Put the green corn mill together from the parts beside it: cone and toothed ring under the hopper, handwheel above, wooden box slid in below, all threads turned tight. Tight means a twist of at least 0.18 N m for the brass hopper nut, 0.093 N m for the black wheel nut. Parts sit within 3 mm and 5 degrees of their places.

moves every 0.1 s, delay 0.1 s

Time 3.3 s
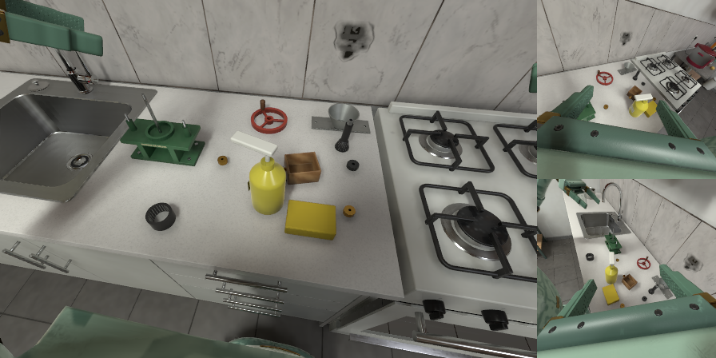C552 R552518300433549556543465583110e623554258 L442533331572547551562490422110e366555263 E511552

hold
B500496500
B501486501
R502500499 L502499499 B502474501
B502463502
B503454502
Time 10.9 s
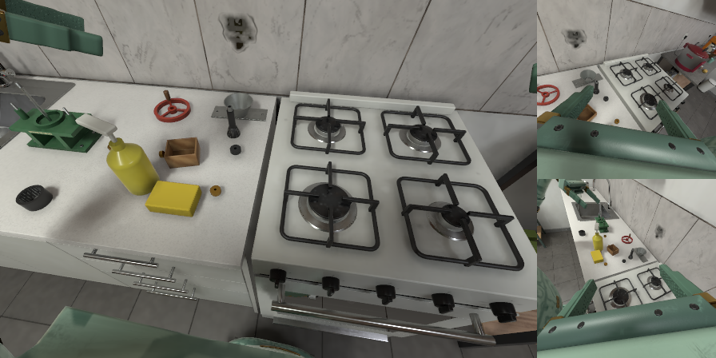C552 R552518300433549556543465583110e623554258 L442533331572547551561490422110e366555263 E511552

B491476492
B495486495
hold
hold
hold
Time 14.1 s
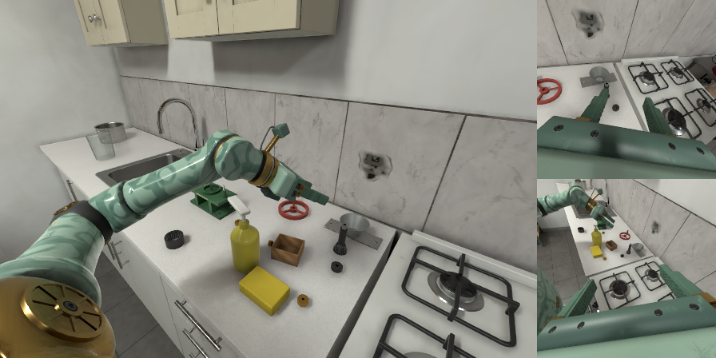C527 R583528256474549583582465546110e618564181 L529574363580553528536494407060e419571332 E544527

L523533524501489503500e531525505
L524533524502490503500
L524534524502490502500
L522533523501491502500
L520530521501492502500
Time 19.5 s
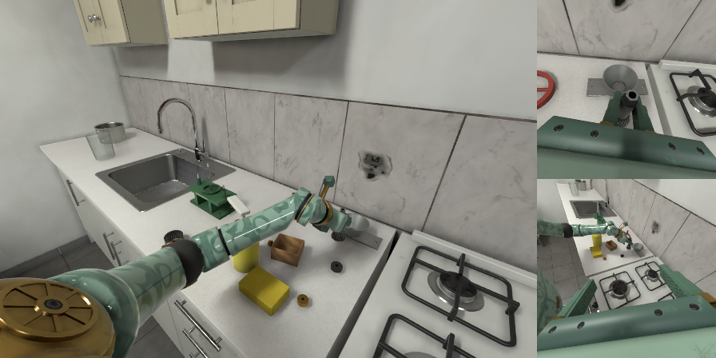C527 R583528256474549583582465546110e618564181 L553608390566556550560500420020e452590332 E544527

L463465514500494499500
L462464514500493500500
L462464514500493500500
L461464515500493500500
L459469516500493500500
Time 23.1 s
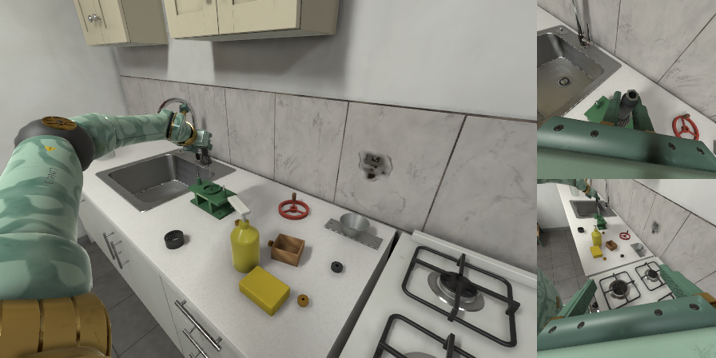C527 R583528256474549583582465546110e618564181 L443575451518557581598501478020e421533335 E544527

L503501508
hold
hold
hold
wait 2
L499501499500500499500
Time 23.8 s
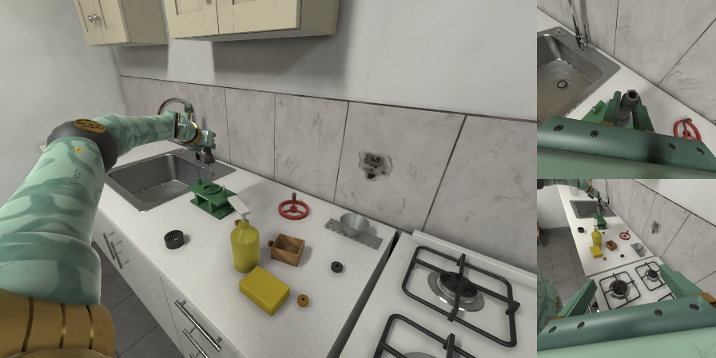C527 R583528256474549583582465546110e618564181 L444576453517556581598501478020e424534337 E544527

L498503499500500498500
L498504499
L499504499
L499506499
L499508499
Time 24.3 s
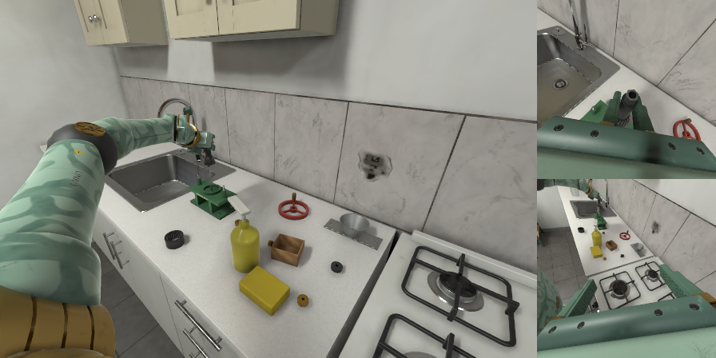C527 R583528256474549583582465546110e618564182 L444577453518555581598500478020e424536338 E544527

L499500500500500500500
L499500500499500500500
hold
hold
hold
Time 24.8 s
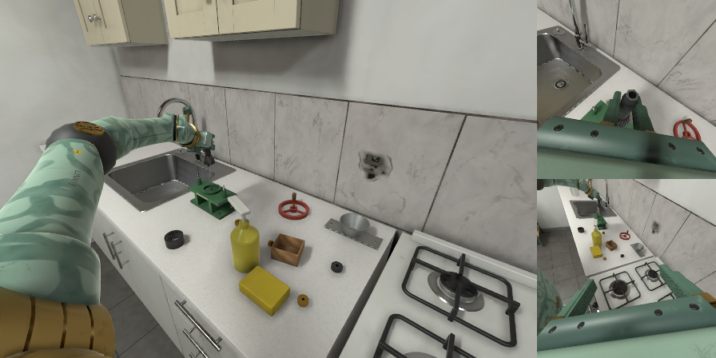C527 R583528256474549583582465546110e618564181 L444577453518555581598500478020e424535337 E544527

hold
hold
L499500499499500500500
L499500499499499500500
L500500499
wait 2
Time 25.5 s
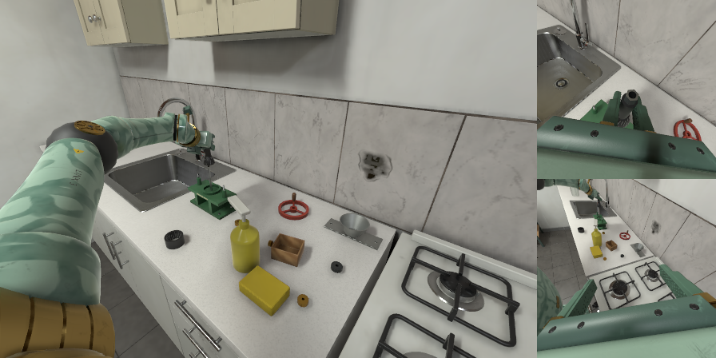C527 R583528256474549583582465546110e618564181 L443577453517556581598500479020e424535337 E544527

L500501500
hold
hold
L499501500
L499502500
hold
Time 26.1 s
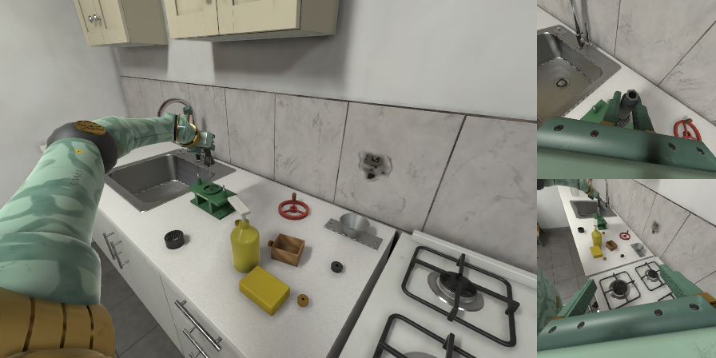C527 R583528256474549583582465546110e618564182 L443577453517556581598500479020e424535338 E544527

L499502499
hold
L500503499
L500504499
L500507500
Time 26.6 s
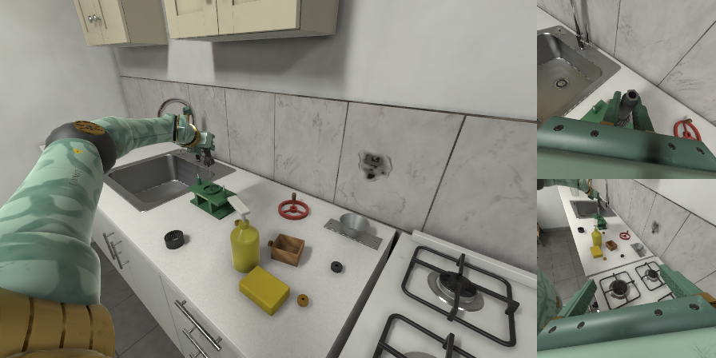C527 R583528256474549583582465546110e618564182 L443577453517555581598500479020e424535338 E544527

L499509500
L499500500499500500500
hold
hold
hold
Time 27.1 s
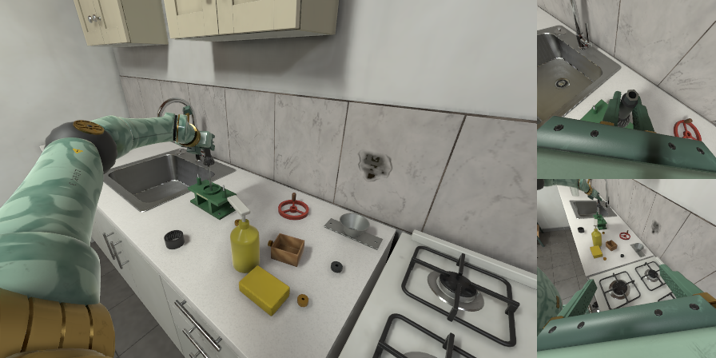C527 R583528256474549583582465546110e618564181 L443577453517556581598500479020e424535337 E544527

hold
L500500500
hold
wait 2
L500500499
L501501499
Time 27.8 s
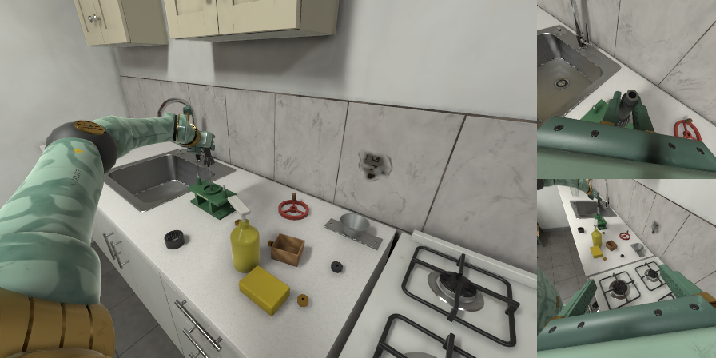C527 R583528256474549583582465546110e618564181 L443577453517556581598500479020e424535337 E544527

L501501500
L501501501
L500501501
L498501501500500499500
hold
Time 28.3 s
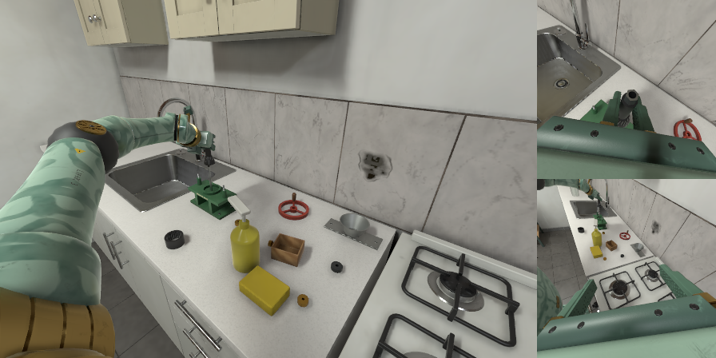C527 R583528256474549583582465546110e618564182 L443577453518556581598499479020e424535338 E544527

L498502499
hold
L499502498
L500503498
hold
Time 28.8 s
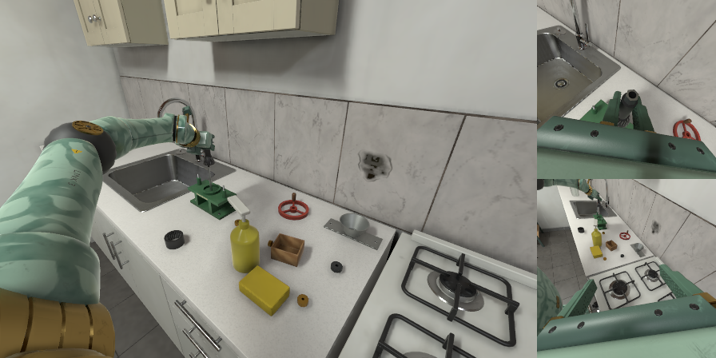C527 R583528256474549583582465546110e618564182 L443577453518555581598499479020e423535337 E544527

L500506500
L500508501
L500500501500500500500
L499500501499500500500
hold
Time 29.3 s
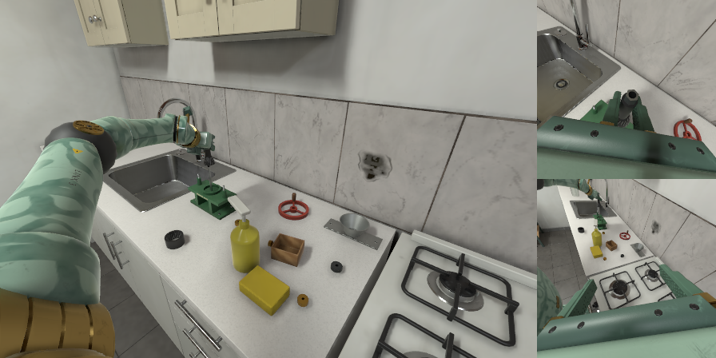C527 R583528256474549583582465546110e618564181 L443577453518556581598500479020e423535337 E544527

hold
hold
hold
L500498499499500500500
L499496497
L497493492
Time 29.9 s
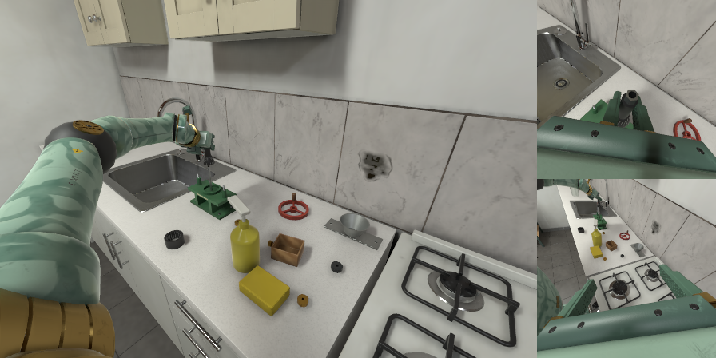C527 R583528256474549583582465546110e618564181 L443577452518556581598499479020e423534337 E544527

L496491485
L494493477501499500500
L492496472
L493498474
L494499477
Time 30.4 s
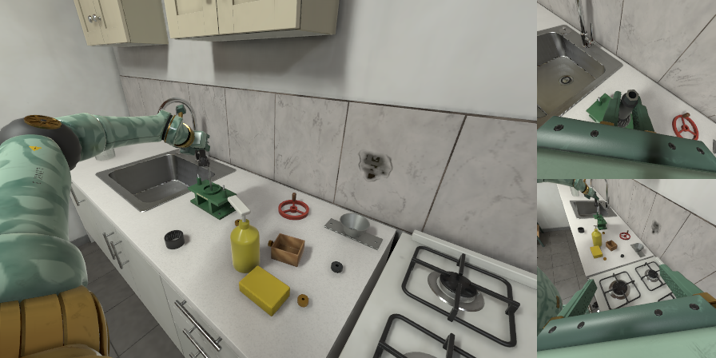C527 R583528256474549583582465546110e618564181 L441575442517556581598499480020e408533328 E544527

L496499482e483504488
L498499486e490496491
L498498491
L499498495
hold
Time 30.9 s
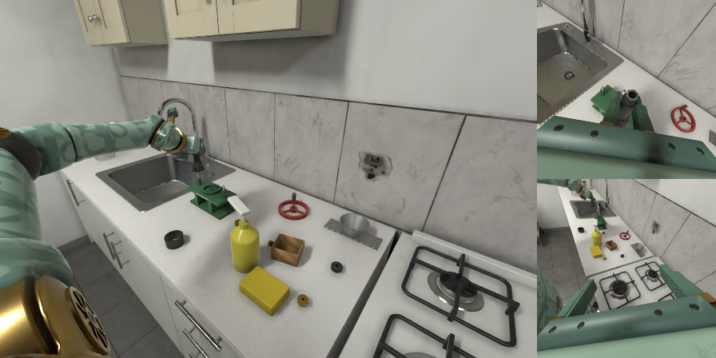C527 R583528256474549583582465546110e618564181 L440575435518556581598499479020e403533323 E544527

hold
hold
hold
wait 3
L503498506
L505498512
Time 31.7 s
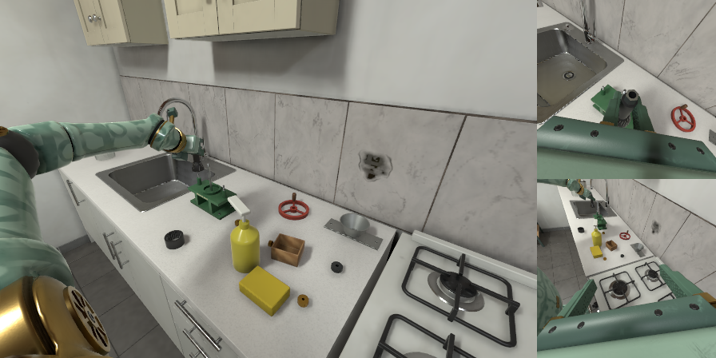C527 R583528256474549583582465546110e618564181 L440575436518556581598499479020e404535324 E544527

L503500515
L504499517500501501500
L506497517
L508497519501501500500
L509498524
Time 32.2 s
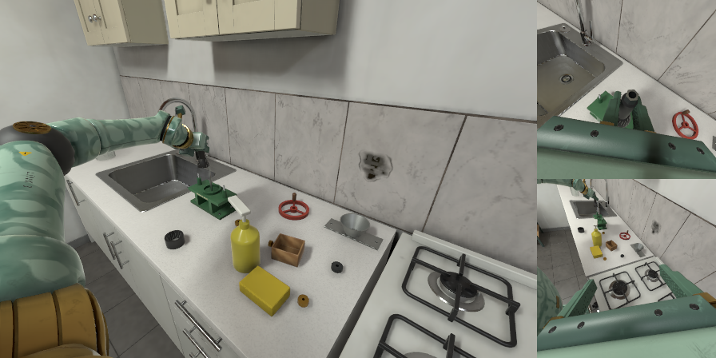C527 R583528256474549583582465546110e618564181 L442575445518557581598500478020e414533332 E544527

L508499523501501500500
L506499515
L502498506
L500497501
hold
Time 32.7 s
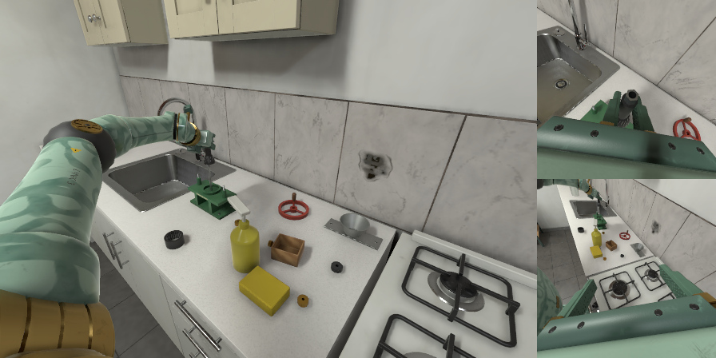C527 R583528256474549583582465546110e618564181 L444576453518556581598500478020e424534337 E544527

hold
hold
L500499499
L499501499500500499500
L499502498
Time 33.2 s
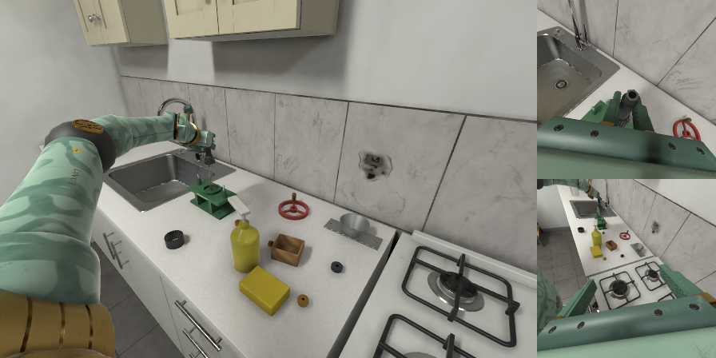C527 R583528256474549583582465546110e618564181 L444577453518556581598500478020e424535337 E544527

L499503498
L499503499
L499505499
L499507499
L499500501500500500500
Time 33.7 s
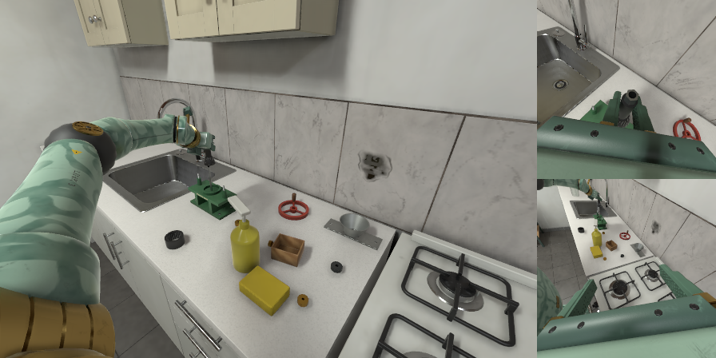C527 R583529256474549583582465546110e618565182 L444577453519555582598500478020e423535338 E544527

L499500500
hold
hold
hold
L500500500499500500500
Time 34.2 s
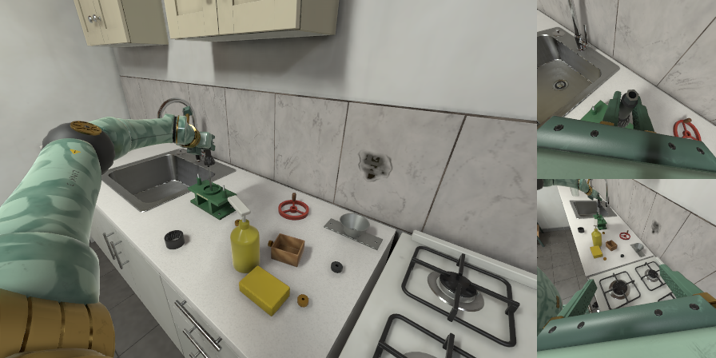C527 R583528256474549583582465546110e618564181 L444577453519555582597500478020e423535337 E544527

hold
L499500499499499500500
L499499499500498499500
L499500499
L500500499500500500500
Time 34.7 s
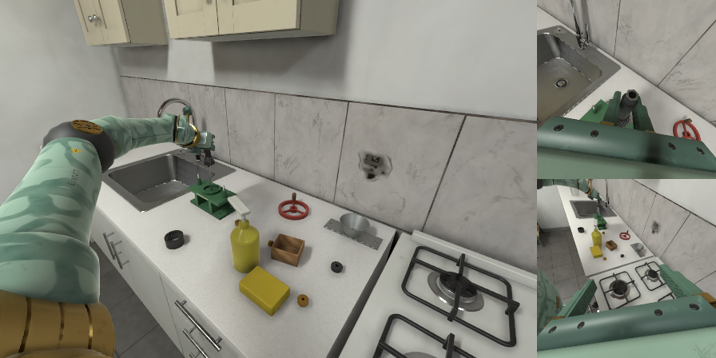C527 R583528256474549583582465546110e618564181 L444577453518555582598499479020e423535337 E544527

L500501499
hold
L500501500
L499501500
hold
L498502500
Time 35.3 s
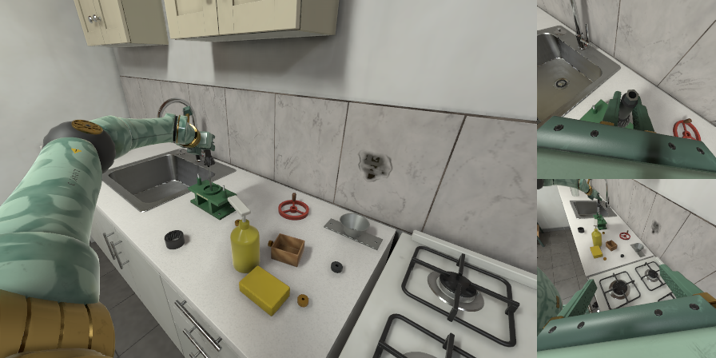C527 R583528256474549583582465546110e618564181 L444577453518555581598499479020e423535337 E544527

L498502499
L499502499
hold
L500503499
L500504499
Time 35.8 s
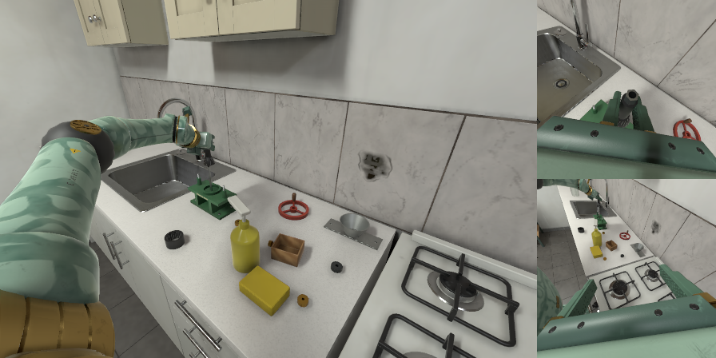C527 R583528256474549583582465546110e618564182 L443577452518555582598500479020e423535337 E544527

L500506500
L499508500
L499511500
L500501501499500500500
hold
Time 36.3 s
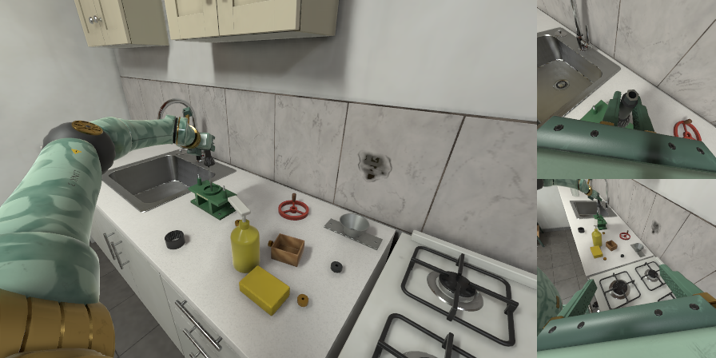C527 R583529256474549583582465546110e618565182 L443577453518554582598500479020e423535338 E544527

hold
hold
hold
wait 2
L499500499
L500500499499500499500
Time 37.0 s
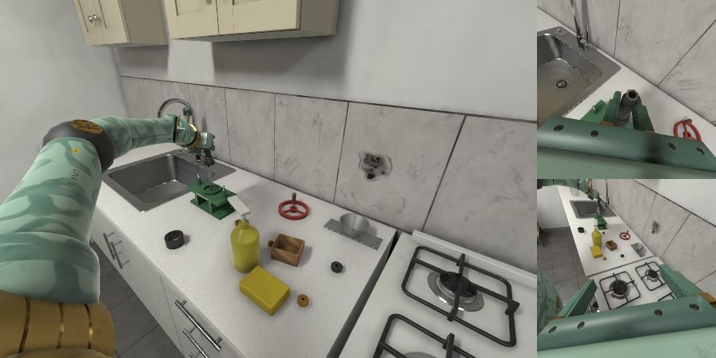C527 R583528256474549583582465546110e618564181 L444577452518555582598500479020e423534337 E544527

L500501499
L501501499
L501502500
hold
L500502501
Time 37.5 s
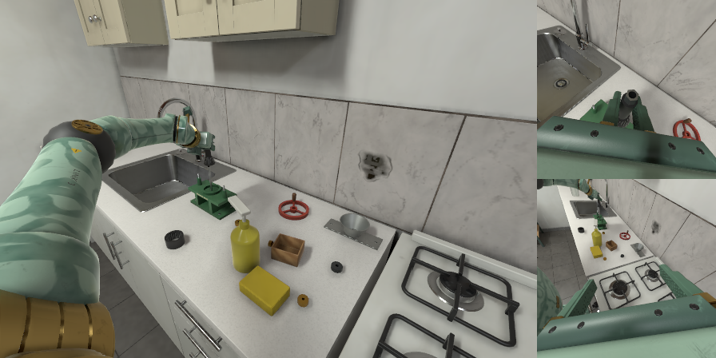C527 R583528256474549583582465546110e618564182 L444577453518555581598499479020e423535337 E544527

L499502501
L498502501500500500500
L498502500
L498503499
L499503499
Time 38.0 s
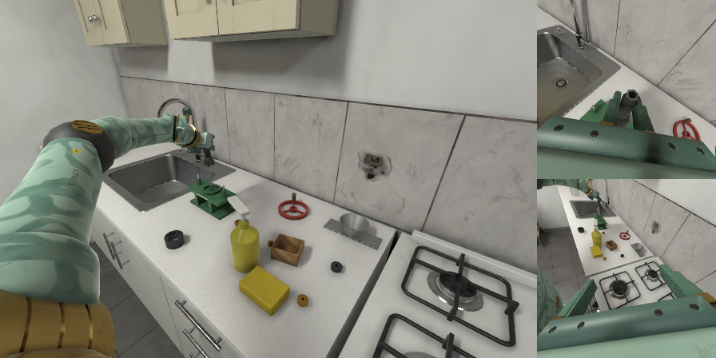C527 R583528256474549583582465546110e618564182 L443577453518555581598499479020e423535337 E544527

L500503499
L501504499
L500506500
L499508500
L500500501500500500500
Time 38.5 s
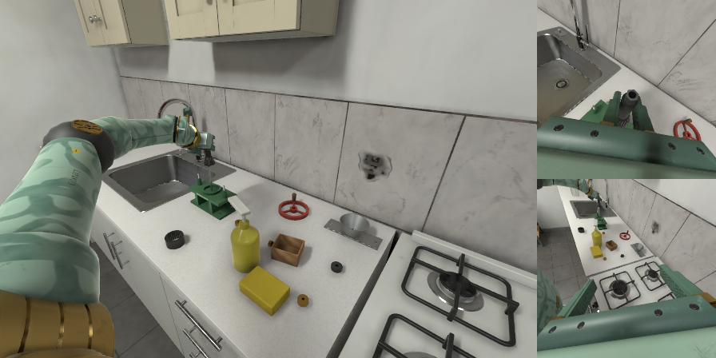C527 R583529256474549583582465546110e618565182 L444577453518554582598500479020e423535338 E544527

L499500501499500500500
hold
L500500499
hold
hold
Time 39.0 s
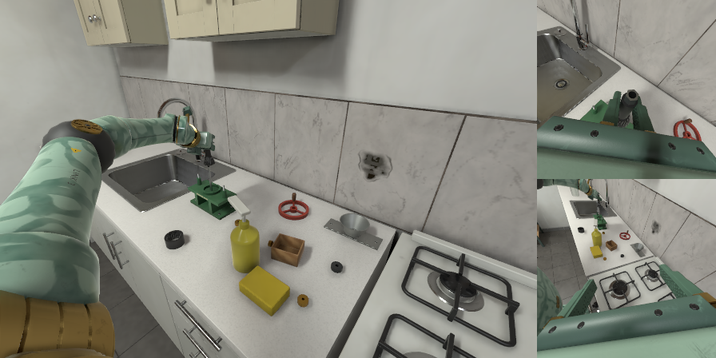C527 R583528256474549583582465546110e618564181 L444577453518555582598500479020e423534337 E544527

L499499498
L498497496
L497494490
L496492483500499500500
L493494477
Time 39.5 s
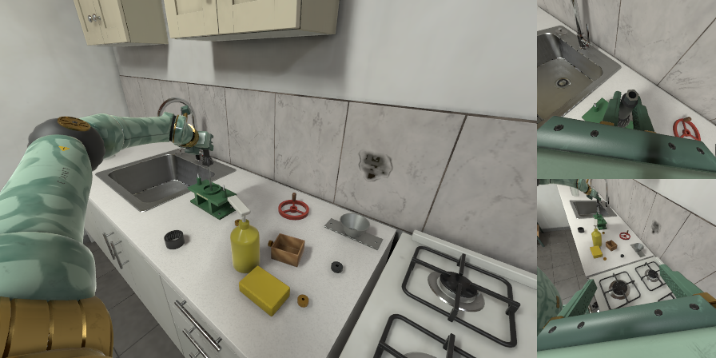C527 R583528256474549583582465546110e618564181 L443576448517556581598500480020e418532333 E544527

L492496473
L493498473
L495499476e477501483
L497499482e486495487
L497498487e492494492
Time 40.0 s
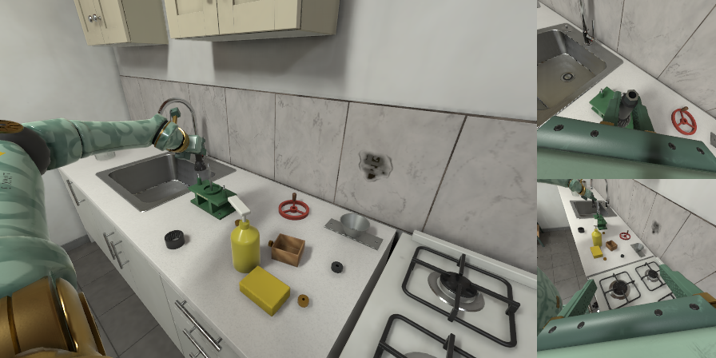C527 R583528256474549583582465546110e618564181 L440576436518556581598499479020e405531324 E544527

Le497495496
L499498498
hold
hold
L502498506
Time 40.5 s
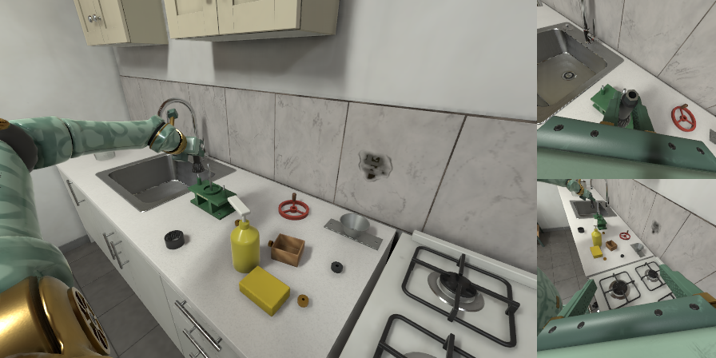C527 R583529256474549583582465546110e618564181 L440576434518556581598499479020e404530323 E544527

L504498513
L504499518
L505498520500501501500
L507498521
L509497524
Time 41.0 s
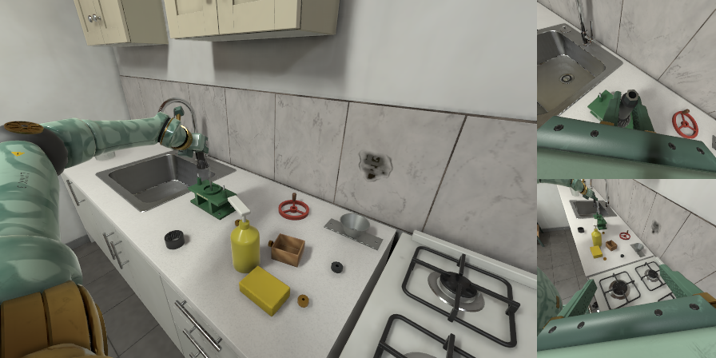C527 R583528256474549583582465546110e618564181 L442576444518556581598500479020e413532331 E544527

L509498525500501500500
L507500519
L503500510
L501498503
hold
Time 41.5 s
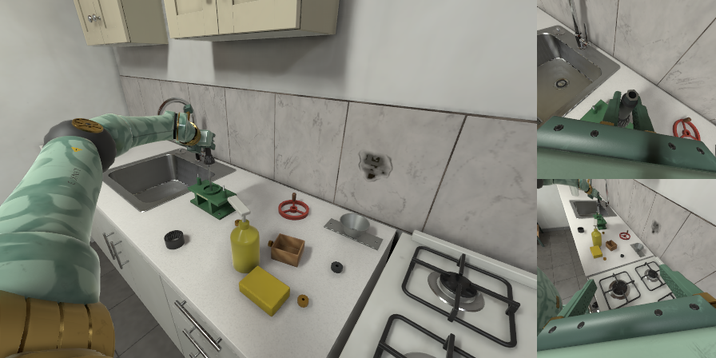C527 R583529256474549583582465546110e618564181 L444576453518556581598500478020e424534337 E544527

hold
hold
hold
L499500499
L499502498501500499500
L499503498
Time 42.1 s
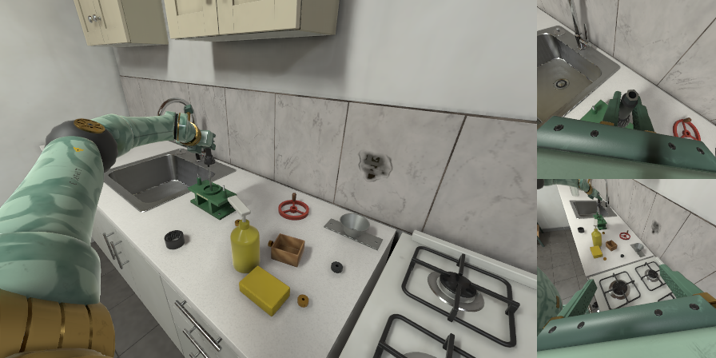C527 R583529256474549583582465546110e618564181 L444577453518556581598500478020e424534337 E544527

L499503499
L499504499
L499506499499500500500
L499508499
L499500500500500500500
